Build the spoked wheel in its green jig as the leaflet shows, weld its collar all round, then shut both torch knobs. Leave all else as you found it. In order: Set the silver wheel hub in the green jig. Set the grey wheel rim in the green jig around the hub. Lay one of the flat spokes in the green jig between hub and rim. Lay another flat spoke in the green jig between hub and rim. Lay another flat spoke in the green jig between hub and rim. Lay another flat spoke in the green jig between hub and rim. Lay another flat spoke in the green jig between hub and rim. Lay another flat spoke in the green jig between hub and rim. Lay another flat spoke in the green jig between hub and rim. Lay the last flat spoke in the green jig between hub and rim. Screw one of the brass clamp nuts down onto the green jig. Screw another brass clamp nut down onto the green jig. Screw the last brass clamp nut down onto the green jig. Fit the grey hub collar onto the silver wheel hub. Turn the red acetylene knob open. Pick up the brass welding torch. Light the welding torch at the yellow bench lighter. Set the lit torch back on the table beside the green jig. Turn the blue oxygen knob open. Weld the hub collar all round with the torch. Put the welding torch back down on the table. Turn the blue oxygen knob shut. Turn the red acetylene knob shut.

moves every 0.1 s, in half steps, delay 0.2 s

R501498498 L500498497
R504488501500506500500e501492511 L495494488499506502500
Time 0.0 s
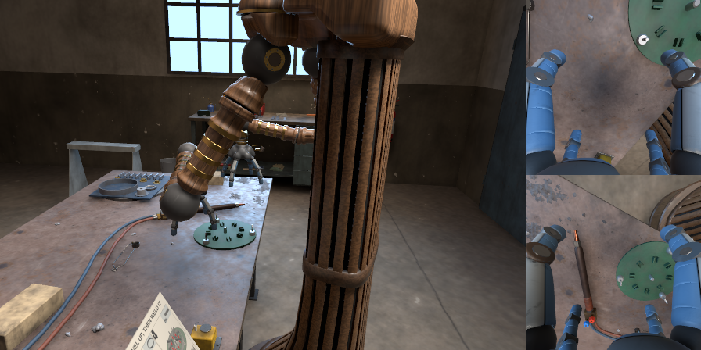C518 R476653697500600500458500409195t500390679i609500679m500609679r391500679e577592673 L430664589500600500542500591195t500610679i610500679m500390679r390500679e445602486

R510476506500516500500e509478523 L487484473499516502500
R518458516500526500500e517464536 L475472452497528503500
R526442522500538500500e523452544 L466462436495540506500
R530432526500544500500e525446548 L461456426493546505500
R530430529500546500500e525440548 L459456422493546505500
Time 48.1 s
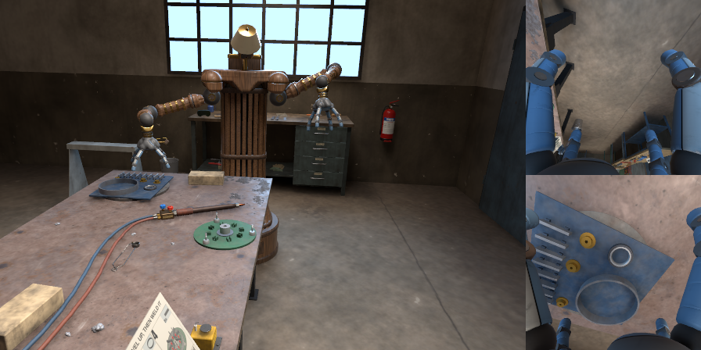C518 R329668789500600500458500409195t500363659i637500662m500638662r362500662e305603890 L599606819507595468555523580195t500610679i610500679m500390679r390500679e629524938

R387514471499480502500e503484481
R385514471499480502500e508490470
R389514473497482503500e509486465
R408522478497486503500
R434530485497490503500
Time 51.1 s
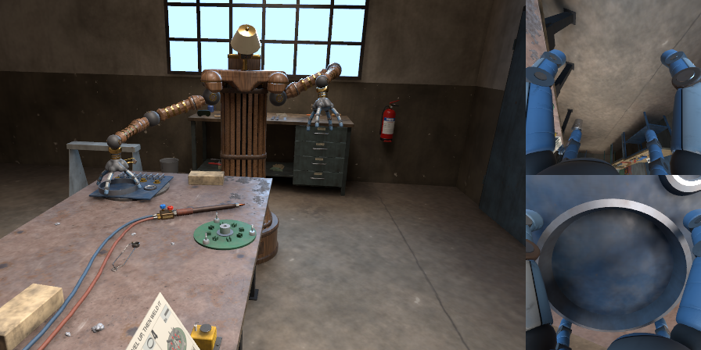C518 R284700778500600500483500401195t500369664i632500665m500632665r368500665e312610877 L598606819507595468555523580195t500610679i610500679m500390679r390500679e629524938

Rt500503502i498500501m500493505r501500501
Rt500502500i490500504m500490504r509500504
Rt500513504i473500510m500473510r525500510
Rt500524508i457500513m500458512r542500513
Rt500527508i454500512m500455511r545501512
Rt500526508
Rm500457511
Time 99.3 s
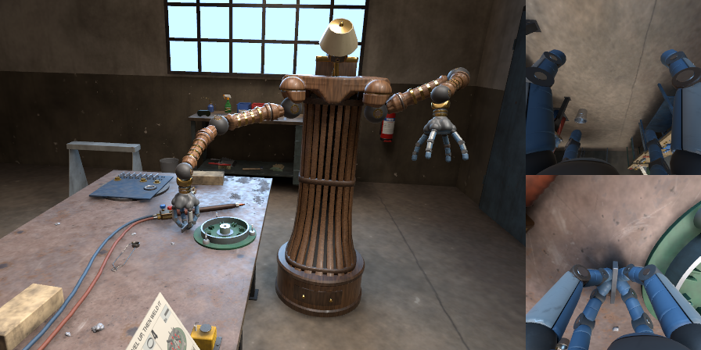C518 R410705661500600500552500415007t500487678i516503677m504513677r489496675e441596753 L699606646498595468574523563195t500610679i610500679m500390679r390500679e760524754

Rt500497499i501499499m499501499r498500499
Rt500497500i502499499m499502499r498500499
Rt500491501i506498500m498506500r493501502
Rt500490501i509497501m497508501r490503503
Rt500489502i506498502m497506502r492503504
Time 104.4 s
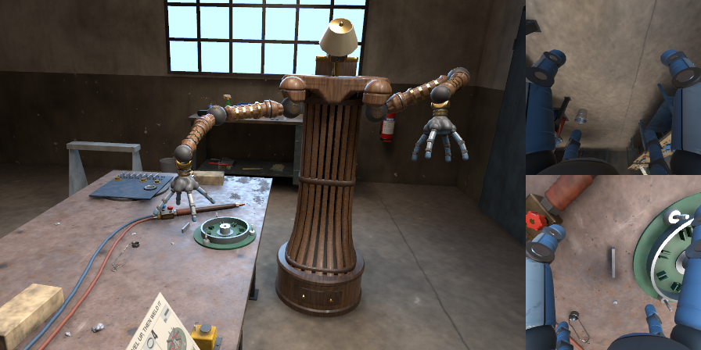C518 R410684661500600500551500414195t500390679i645500658m500609679r355500658e438583757 L699606646498595468574523563195t500610679i610500679m500390679r390500679e760524754

R500498503500538500500t500507499m500490499e502498494
R502498504500546500500t500505500m500490500
R503496503500548500500t500505500m500489500
R502498501499548502500t500506500m500489500e502498494
R502500501500548500500t500507500m500489500
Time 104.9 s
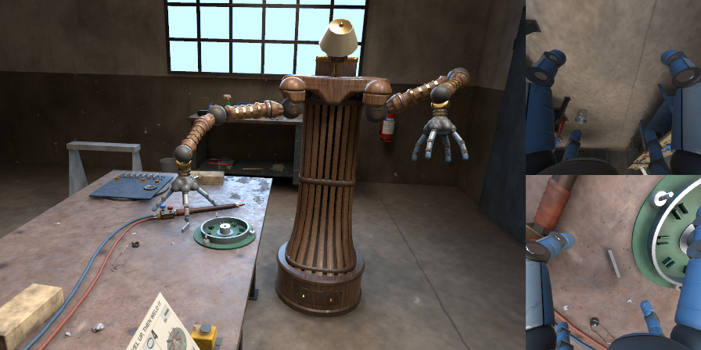C518 R410684661500600501520500402166t500407679i646500657m500592679r354500658e438582757 L699606646498595468574523563195t500610679i610500679m500390679r390500679e760525754

R502498501500546500500t500507500m500489500
R502498501500546500500t500507500m500489500e504496493
R500496503500548500500t500507500m500489500
R500496503500548500500t500508500m500488500
R502498504500548500500t500508500m500488500
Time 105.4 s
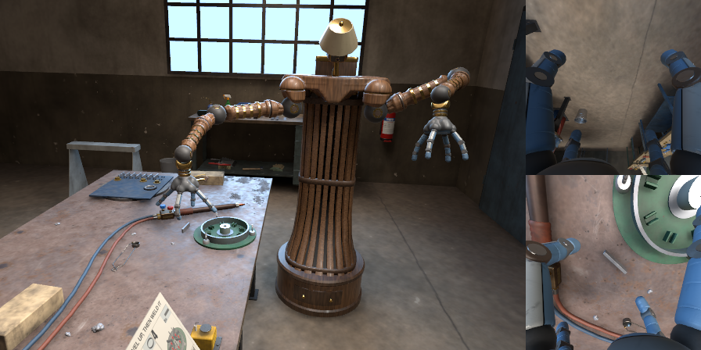C518 R410684660500600501474500404139t500417679i646500657m500575679r354500658e438581756 L699606646498595468574523563195t500610679i610500679m500390679r390500679e760524754

R500498503500546500500t500508500m500488500e503500497
R502498501500546500500t500508500m500488500
R502496501500548500500t500510500m500488500
R502496501499548502500t500512500m500487500e502492494
R500498503499548502500t500512500m500487500
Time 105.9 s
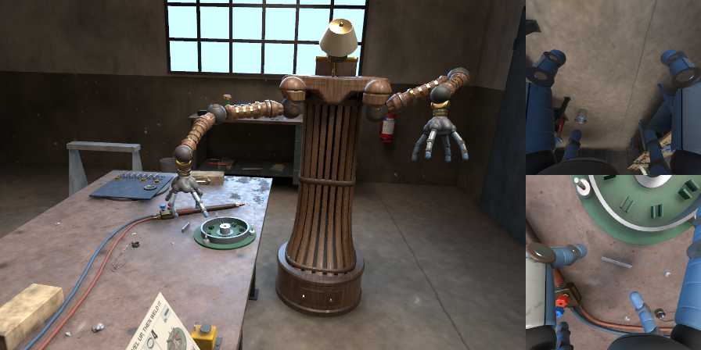C518 R410684661500600501433501426109t500430679i646500657m500558679r354500658e438581756 L699606646498595468574523563195t500610679i610500679m500390679r390500679e760525754

R500498503500548500500t500512500m500487500
R502498501498546499500t500512500m500487500
R502496501498546499500t500512500m500487500e501500496
R500498503500548500500t500512500m500487500
R502498501500548500500t500512500m500486499
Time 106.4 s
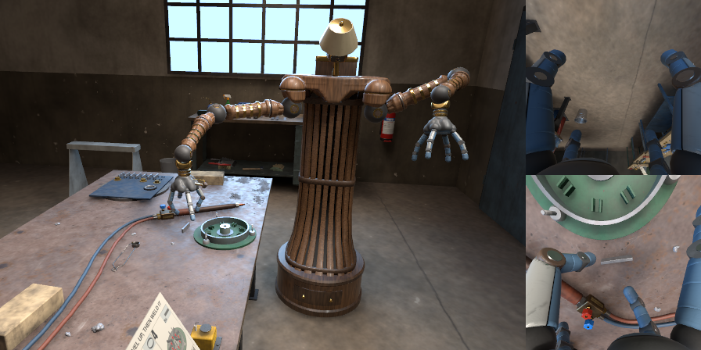C518 R410684661500600500405500469067t500451679i646500657m500537680r354500658e438580756 L699606646498595468574523563195t500610679i610500679m500390679r390500679e760525754

R503496503500548500500t500512500m500486499e502498494
R502502504500546500500t500512500m500491499
R502510501500546500500t500513500m500494500e505504488
R502522501500536500500t500513500m500496500e506512487
R500534503500518500500t500512500e506524487
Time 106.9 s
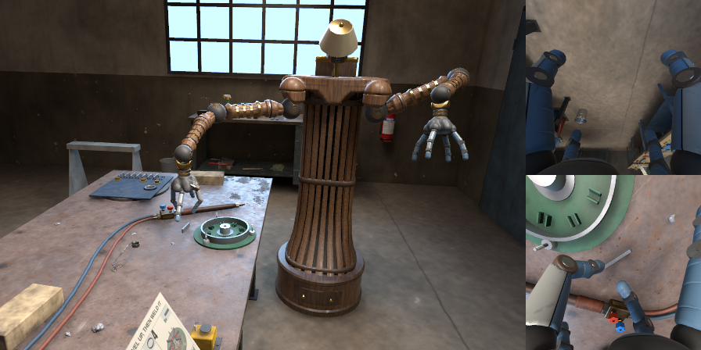C518 R410684661500600500401500510034t500468679i646500657m500521679r354500658e438579756 L699606646498595468574523563195t500610679i610500679m500390679r390500679e760525754

R502538501t500503498i498500501m500492497r501500501e508526491
R502528501t500502500i499500500m500499500r499500500e506520490
R502514501t500502500i501500500
hold
hold
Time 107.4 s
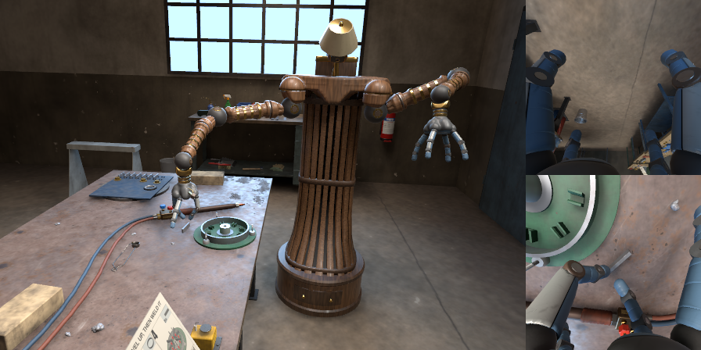C518 R410693661501600501403501523017t500479679i644500658m500516678r354500657e439584754 L699606646498595468574523563195t500610679i610500679m500390679r390500679e760524754

Rt500501500
hold
R500508503
R500526503
R500536500
R500534500
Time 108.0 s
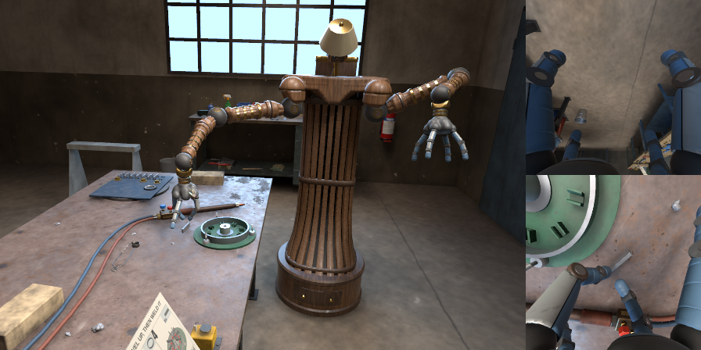C518 R410694661500600500403500523016t500482679i646500657m500517679r355500659e439585754 L699606646498595468574523563195t500610679i610500679m500390679r390500679e760524754

R500526503499502502500
R500520503
R502512501
hold
hold
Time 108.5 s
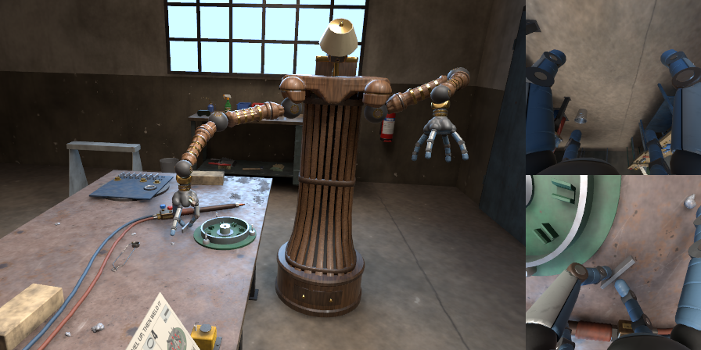C518 R410703661500600500403500524016t500482679i646500657m500517679r355500659e441591752 L699606646498595468574523563195t500610679i610500679m500390679r390500679e760524754

Rt500503500m500497500
Rt500505500m500495500
R500498503t500505500m500494500
Rt500505500m500494500
Rt500505500m500494500
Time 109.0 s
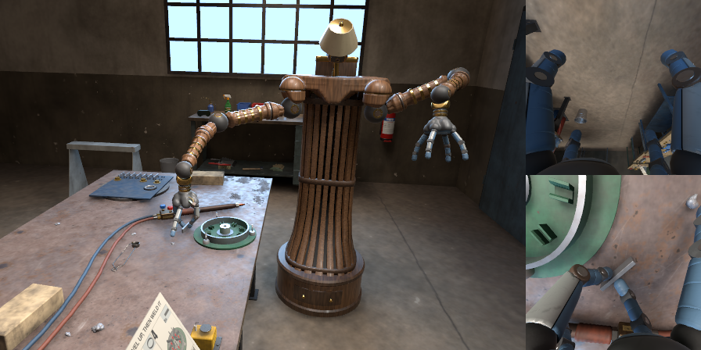C518 R410703661500600500403500524009t500486679i646500657m500515679r355500659e441591752 L699606646498595468574523563195t500610679i610500679m500390679r390500679e760524754

Rt500502499m500497499
Rt500511493i496500503m500483489r501500501
Rt500520486i493500506m500470477r505500504
Rt500526481i492500506m500462469r508500507
Ri492500506m500464470r509500507
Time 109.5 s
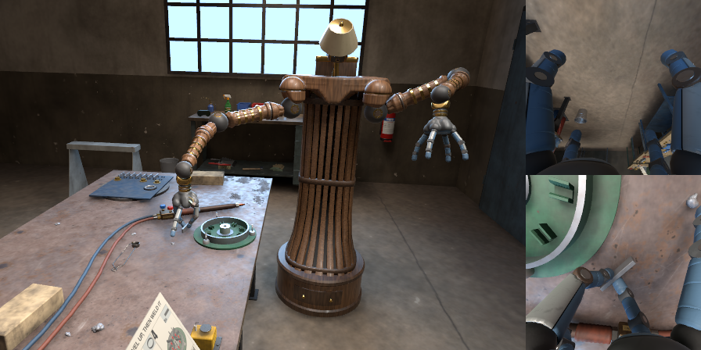C518 R410704661500600500403500524002t500489679i643500660m500511679r357500660e441592752 L699606646498595468574523563195t500610679i610500679m500390679r390500679e760524754

Rt500525482i492500506m500463470r508500506
Ri492500505r508500506
Ri492500505r508500505
R502494501i492500505r507500504
R502476501i492500505r503500502e500484494
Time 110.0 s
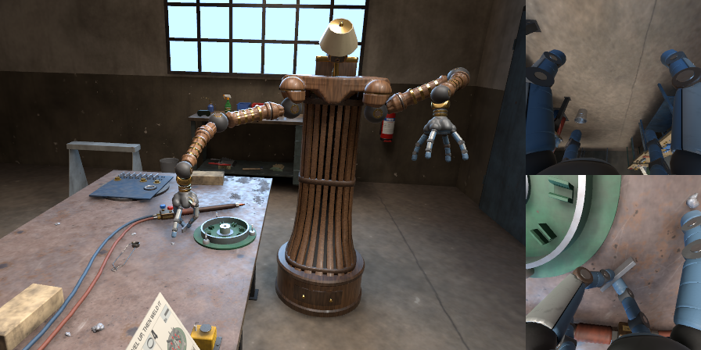C518 R410704661500600500403500524001t500490678i630500669m500510679r369500670e441591752 L699606646498595468574523563195t500610679i610500679m500390679r390500679e760524754

R502452501i492500504r505500503e496466499
R500424503i492500504r506500503
R507406501500498500500i493500504r503500502
R528408490500492500500r503500501
R556426475501484498500i496500502r503500501e505456485
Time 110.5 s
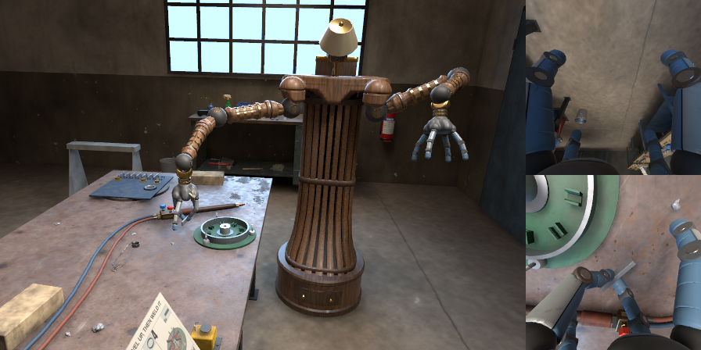C518 R410691661500600500403500523001t500490678i620500674m500510679r377500674e439584754 L699606646498595468574523563195t500610679i610500679m500390679r390500679e760524754

R585460460501476498500i498500501r502500501e513470464
R607488450501470498500r503500501e521490452
R617500445500468500500r504500501e524502444
R615502446500468500500r503500501e528506443
R614500448500468500500r503500501e532506438
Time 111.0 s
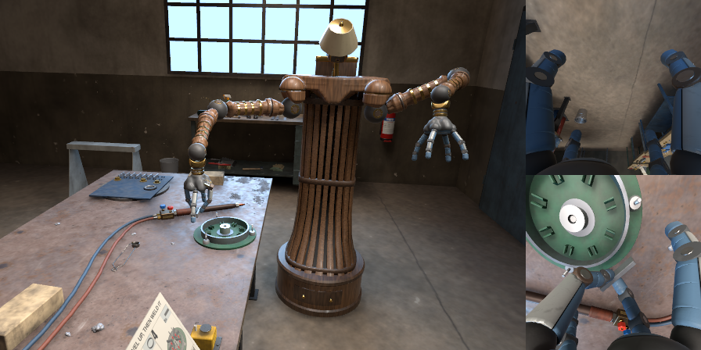C518 R431679650500600500400500503001t500490678i616500677m500510679r381500676e440574750 L699606646498595468574523563195t500610679i610500679m500390679r390500679e760524754

R611502448498468499500e535508438
R597508455500472497500e537514439
R578518465500478497500e533518449
R545530481498486499500e523526464
R515538495
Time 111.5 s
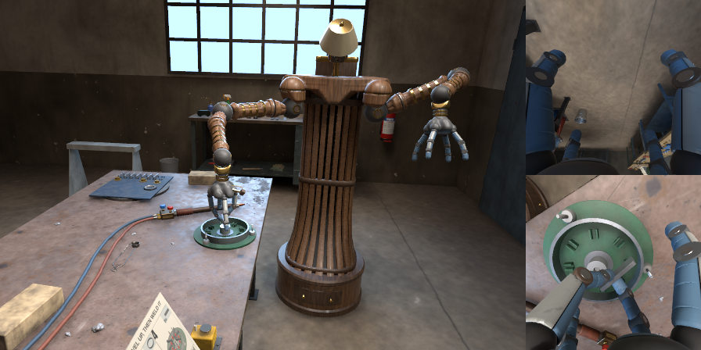C518 R460681636500600501403500474001t500490678i616500677m500510679r384500677e448575735 L699606646498595468574523563195t500610679i610500679m500390679r390500679e760524754

R500532503
R497522503
R497510503
hold
hold
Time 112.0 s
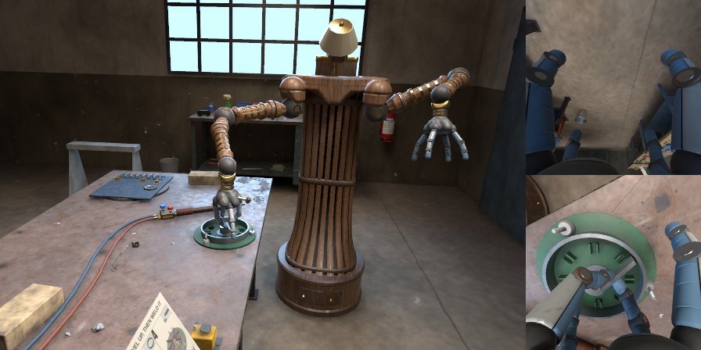C518 R463690634501600500405501470001t500490678i616500677m500510679r385500677e451581731 L699606646498595468574523563195t500610679i610500679m500390679r390500679e760524754

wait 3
R497498503
hold
R500498503
hold
hold
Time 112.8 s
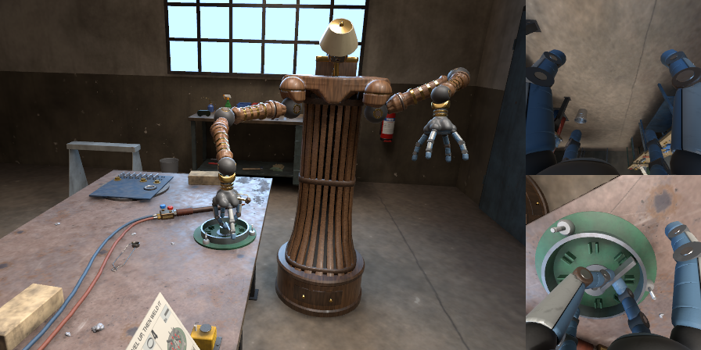C518 R463690634501600500405501470001t500490678i616500677m500510679r385500677e451581731 L699606646498595468574523563195t500610679i610500679m500390679r390500679e760524754

R499510502500502500500
R500522500
R502528501
R500526503
R499524502499500502500
R500520503e509514487
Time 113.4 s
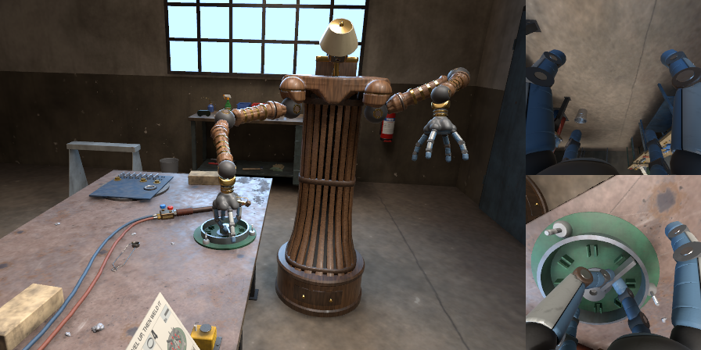C518 R463694634501600501404501471001t500490678i616500677m500510679r385500677e452584730 L699606646498595468574523563195t500610679i610500679m500390679r390500679e760524754

R502518501e509510489
R502516501
R500510503
hold
hold
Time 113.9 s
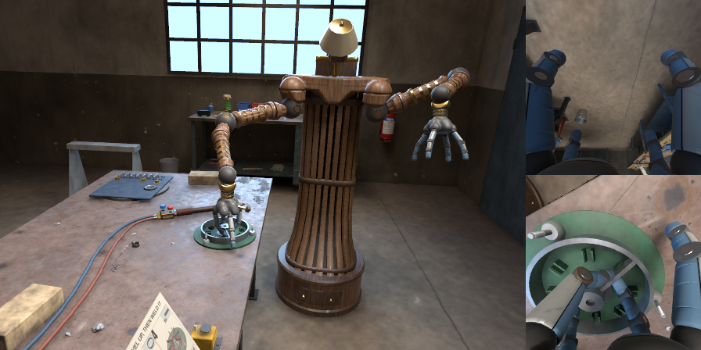C518 R463700634500600500404500471001t500490678i616500677m500510679r385500677e453588729 L699606646498595468574523563195t500610679i610500679m500390679r390500679e760524754

hold
Rt500513492m500479487
Rt500501500m500499500
Rt500499500m500501500
Rt500499500m500502500
Rt500498499m500501499 L499498502
Rt500498499m500502499
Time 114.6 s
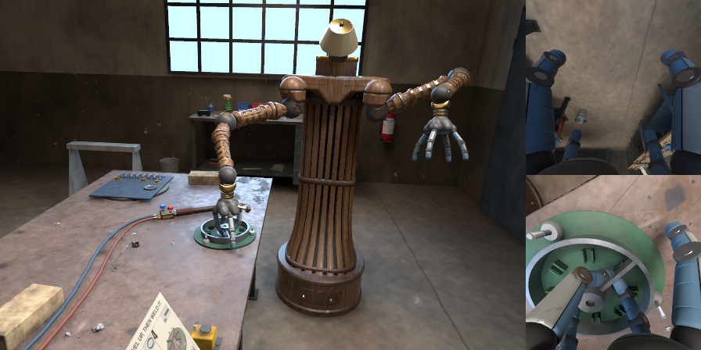C518 R463701634500600500404500471005t500488679i616500677m500512680r385500677e453588729 L699606646498595468574523563195t500610679i610500679m500390679r390500679e760524754

Rt500495499i513500494m500505499r487500494
Rt500495500i519500489m500505500r483500491
Rt500497501i519500489r483500490
Ri514500490r484500489
Ri512500490r486500489
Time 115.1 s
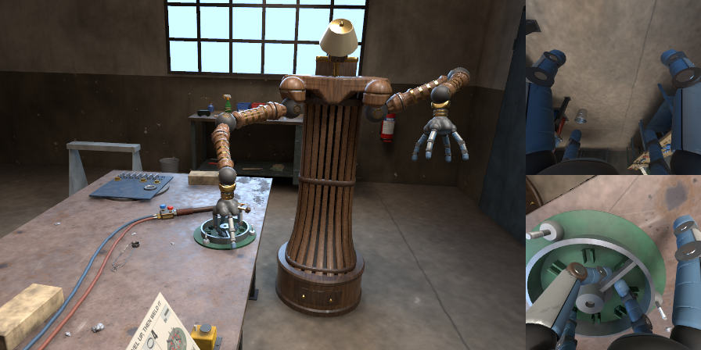C518 R463701634500600500404500471015t500482678i629500670m500517678r372500671e453588729 L699606646498595468574523563195t500610679i610500679m500390679r390500679e760524754

Ri506500495r489500492
Ri510500491r494500495
Ri509500492
Ri505500496r499500499
R500488503i504500497
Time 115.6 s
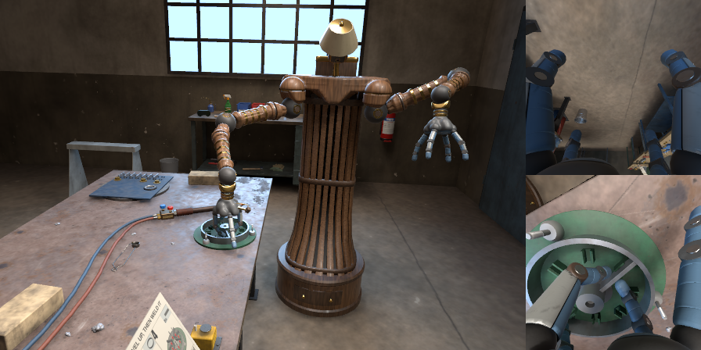C518 R463701634500600500404500471016t500482679i643500661m500518679r355500658e453588729 L699606646498595468574523563195t500610679i610500679m500390679r390500679e760524754

R500470503i501500499
R499444502
R500420503e494452500
R500404500i501500498
R500402503
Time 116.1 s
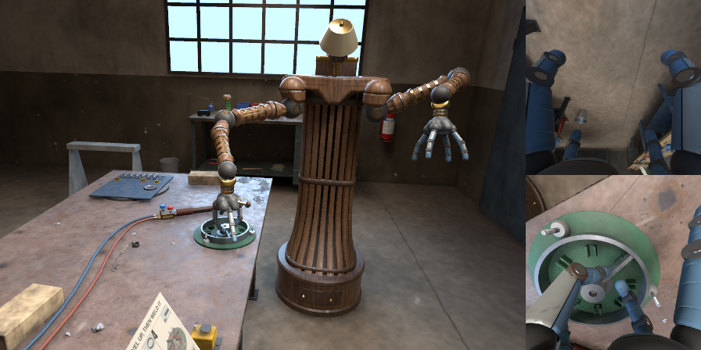C518 R463692634500600500404500471016t500482679i645500659m500518679r354500658e452584730 L699606646498595468574523563195t500610679i610500679m500390679r390500679e760524754

R500418503i503500497e499456502
R500438500
R500464500
R499484502
Ri504500496
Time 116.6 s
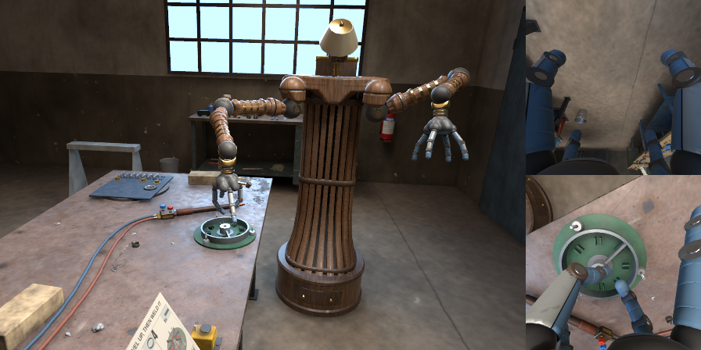C518 R463671634500600500404500471016t500482679i643500660m500518679r354500658e449570733 L699606646498595468574523563195t500610679i610500679m500390679r390500679e760525754

Ri504500496
R500500503i503500497
hold
Ri503500497
hold
R500500503
Ri503500497
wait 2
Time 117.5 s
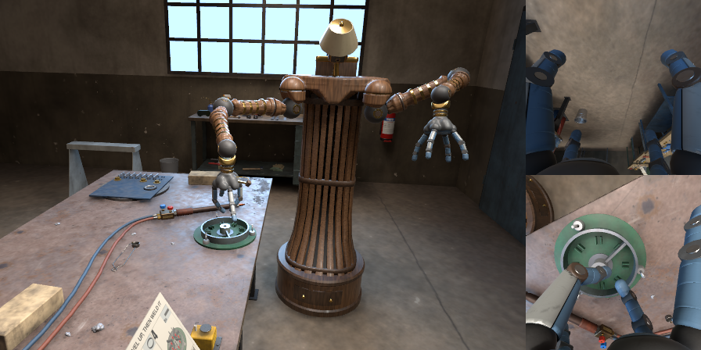C518 R463670634500600500404500471016t500482679i642500661m500518679r354500658e449569733 L699606646498595468574523563195t500610679i610500679m500390679r390500679e760524754

Ri503500497 B498500500
B493498501
Ri503500497 B485496503
Ri503500497 B476494504
Ri506500495 B468492505
B461490506
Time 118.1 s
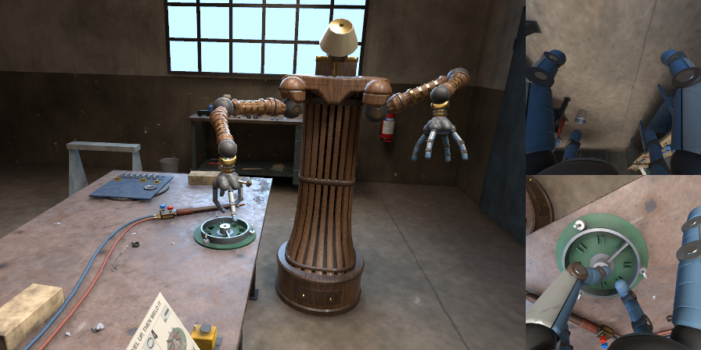C518 R464671637500600500404500470016t500482679i640500663m500518679r354500658e449569739 L700607651499595468574523564195t500610679i610500679m500390679r390500679e760524762

Ri508500493 B455488507
Ri503500497 B450486508
B445485509
B440484509
B437484510
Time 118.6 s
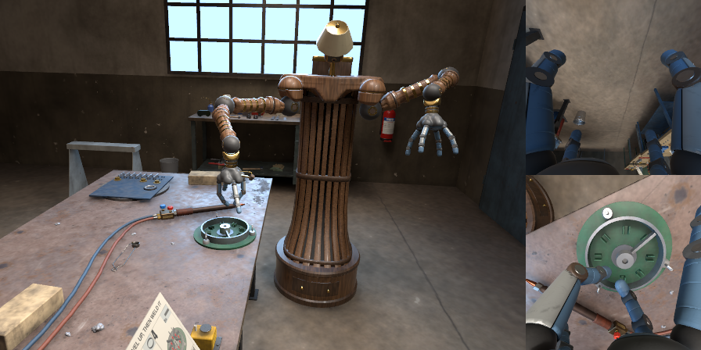C518 R466670656500600500405500468016t500482679i646500658m500518679r354500658e449569755 L702606675499595468572523565195t500610679i610500679m500390679r390500679e760524785

B435483511
B433482511
B433482510
B434483510
B435483510
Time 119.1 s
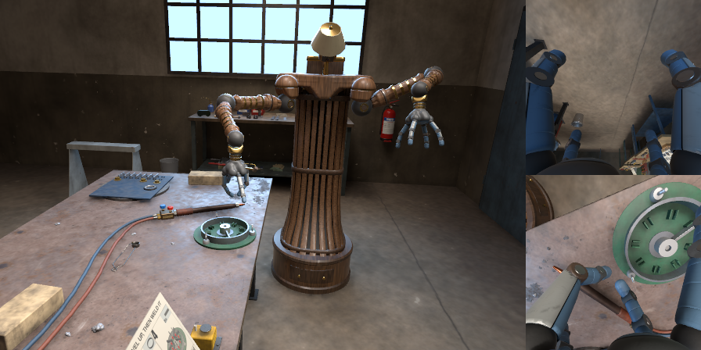C518 R469670687500600500406500465016t500482679i646500658m500518679r354500658e448569785 L703606715500595468570523568195t500610679i610500679m500390679r390500679e757524827

B438483510
B442484509
B446486509
R500500500 B451487508
B457489507
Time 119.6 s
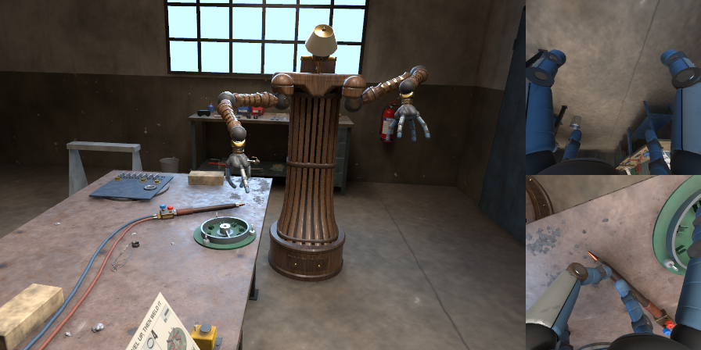C518 R470670721500600500408500461016t500482679i646500658m500518679r354500658e445569820 L703606759502595467567523571195t500610679i610500679m500390679r390500679e752525876

B464491506
B472493504
B479494503
B487496502
hold
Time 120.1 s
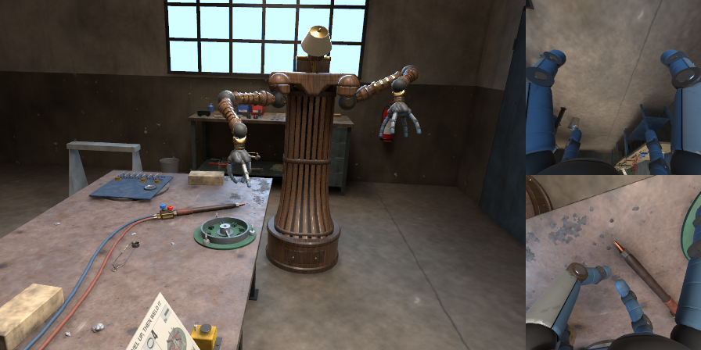C518 R470670738500600500409500459016t500482679i646500658m500518679r354500658e444569834 L703606781503595467565523572195t500610679i610500679m500390679r390500679e749525895

B499495501
B497487503
B495477505
B493467506
B491458508
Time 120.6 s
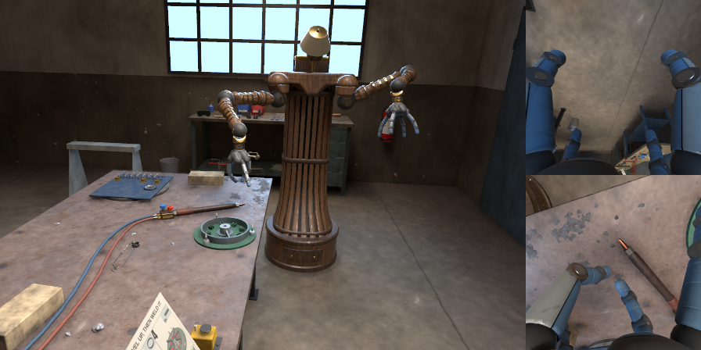C518 R469670740500600500409500458016t500482679i646500658m500518679r354500658e439569837 L701607785502595468564523573195t500610679i610500679m500390679r390500679e744525902

B490451510
B489445511
B488440512
B488437512
B487435513
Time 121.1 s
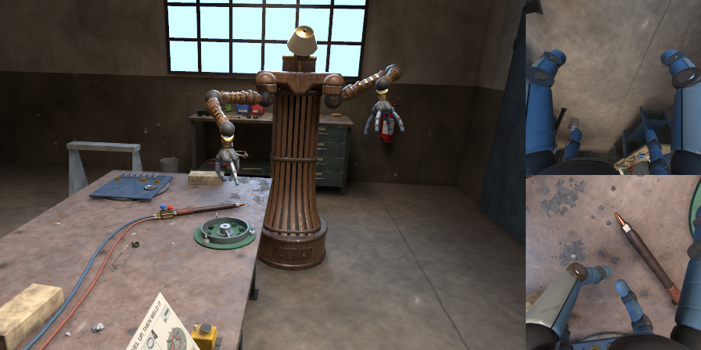C518 R451670743500600500411500455016t500482679i646500658m500518679r354500658e420569838 L681606795504595468562523575195t500610679i610500679m500390679r390500679e723524912

B487435513
B487436513
B488438512
B488442511
B489448510
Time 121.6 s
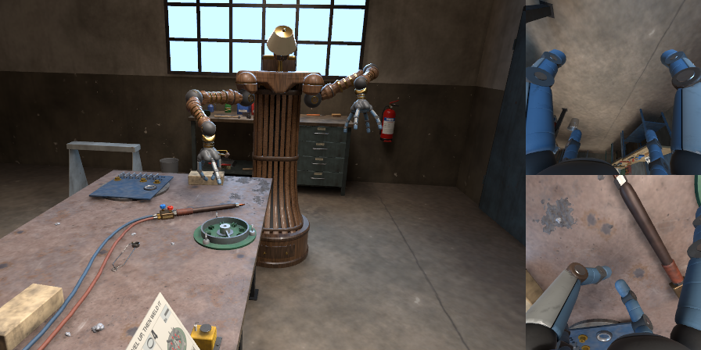C518 R425670745500600500413500451016t500482679i646500658m500518679r354500658e390569838 L652606808506595468558523578195t500610679i610500679m500390679r390500679e689525927

B491455509
B493462508
B494471506
B496481504
B498491502
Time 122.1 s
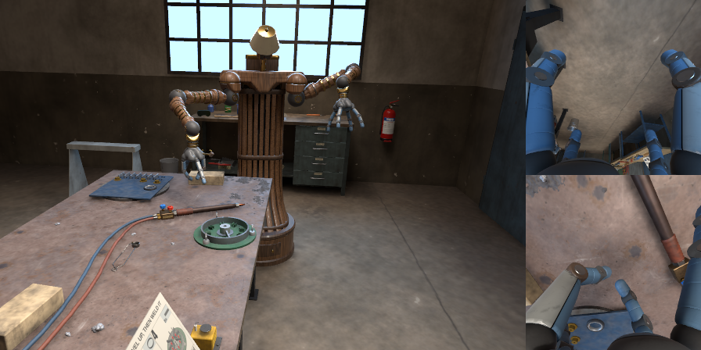C518 R404670745500600500415500448016t500482679i646500658m500518679r354500658e366569837 L629606817507595468556523580195t500610679i610500679m500390679r390500679e661524937

hold
hold
hold
hold
hold
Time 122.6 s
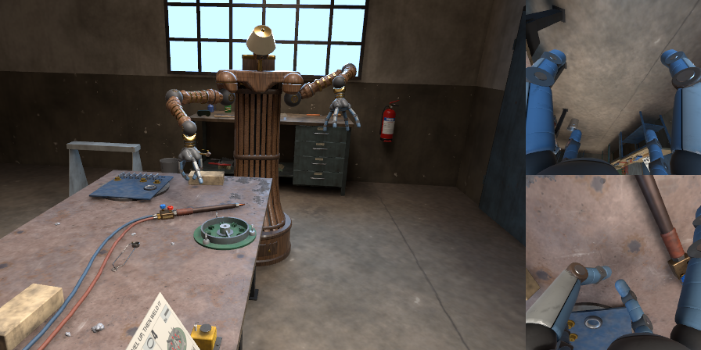C518 R402670745500600500415500447016t500482679i646500658m500518679r354500658e362569837 L626606819507595468555523580195t500610679i610500679m500390679r390500679e656525939

R478500516500502500500
R458500530500506500500
R430502548500510500500
R407504565500512500500e439492564
R393504574500514500500e436488574
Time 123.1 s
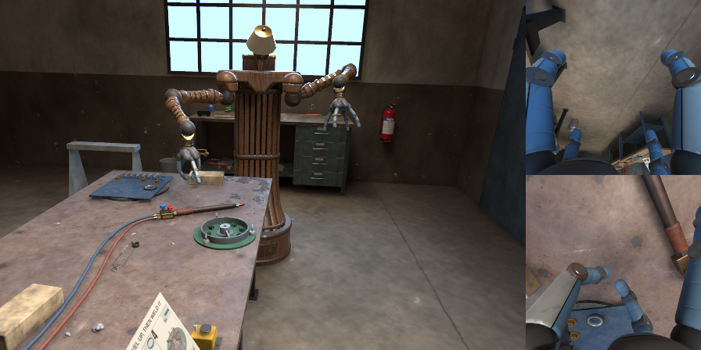C518 R395670749500600500414500450016t500482679i646500658m500518679r354500658e355569844 L625606819507595468555523580195t500610679i610500679m500390679r390500679e656525939

R389504576501516498500e439490580
R389506576501516498500e445492579
R389504576500514500500e448498582
R391504575500514500500e455496580
R391506577501516498500e460498579
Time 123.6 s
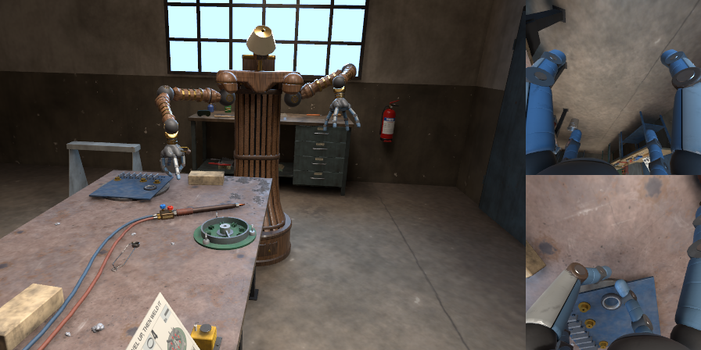C518 R369672768500600500408500461016t500482679i646500658m500518679r354500658e341565862 L625606819507595468555523580195t500610679i610500679m500390679r390500679e656525939

R391504577503516500500e467496575
R391504577502516501500
R391504575500516500500
R389504576500514500500e478502571
R391504577502514501500e483500565
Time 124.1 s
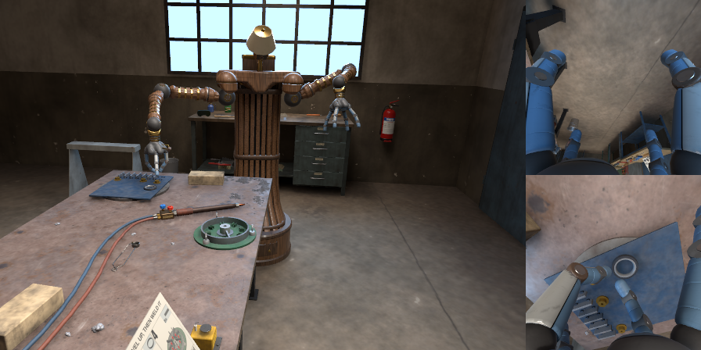C518 R336674791500600500403500476016t500482679i646500658m500518679r354500658e328565891 L625606819507595468555523580195t500610679i610500679m500390679r390500679e656525939

R392504576502516501500e486506562
R392504576500516500500e489506559
R389504576499516502500
R389504576500516503500
R392504576502514501500e496512541
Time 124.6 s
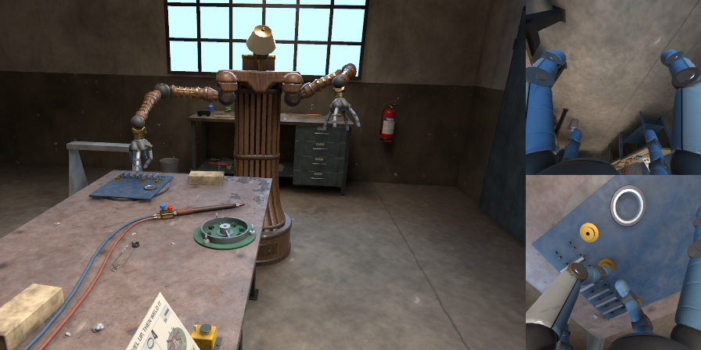C518 R308675810501600500401501489016t500482679i646500658m500518679r354500658e325566906 L625606819507595468555523580195t500610679i610500679m500390679r390500679e656525939

R392502576500514500500e497512534
R393504574500516500500e498518527
R402508571500514503500e497524521
R416514560500512503500e500524513
R450530536e498526496
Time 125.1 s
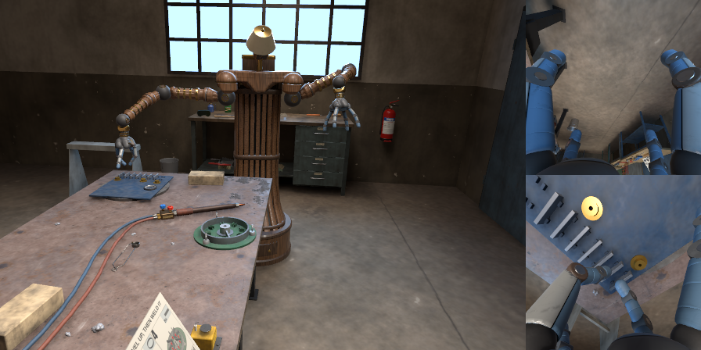C518 R278677832501600499400501504016t500482679i646500658m500518679r354500658e324570918 L625606819507595468555523580195t500610679i610500679m500390679r390500679e656525938

R484542513
R500534500
R504522501
R503508503
hold
